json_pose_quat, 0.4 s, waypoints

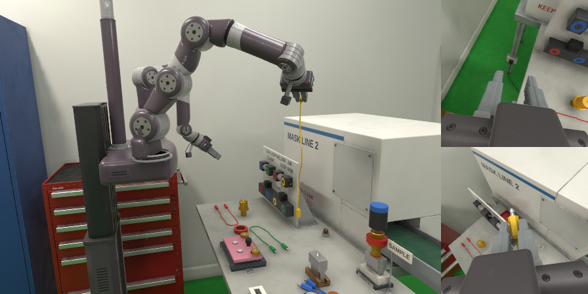R 569 -234 545, 51 68 -53, 79 -61 -2, 14. L 379 318 237, 73 14 -67, 19 -98 0, 34. Base. Camera 69 -1228 594, 21 96 -19, 98 -22 -3
{"right": {"position": [0.569, -0.234, 0.545], "rotation": [0.221, -0.786, -0.383, -0.432], "gripper": 0.014}, "left": {"position": [0.379, 0.318, 0.237], "rotation": [0.039, -0.911, -0.086, -0.402], "gripper": 0.034}, "base": [0.000, 0.000, 0.000]}

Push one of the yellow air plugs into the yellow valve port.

{"right": {"position": [0.569, -0.234, 0.544], "gripper": 0.000}, "left": {"position": [0.379, 0.317, 0.238], "rotation": [0.043, -0.910, -0.091, -0.403]}}
